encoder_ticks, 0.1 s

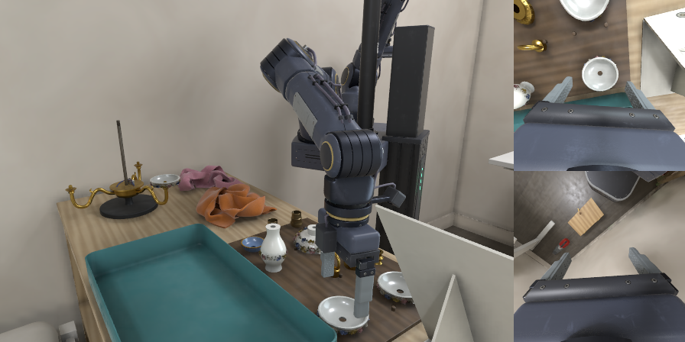R joints 49 -35 -24 119 -20 74 -9, 41 -439 346, 0 0 -100, 87 50 0, 110. L joints 104 59 -40 47 48 68 -88, -219 729 72, 0 0 -100, -74 67 0, 100. Torso joints 573. Base. Camera -380 1233 430, 51 -81 -29, -85 -53 -2
2609,1655,1776,3407,1818,2889,1944,110,3234,2719,1597,2577,2594,2825,1048,100,573,0,0,2048

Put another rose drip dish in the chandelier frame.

2609,1654,1777,3407,1818,2889,1944,110,3237,2729,1600,2571,2596,2820,1049,100,573,0,0,2048
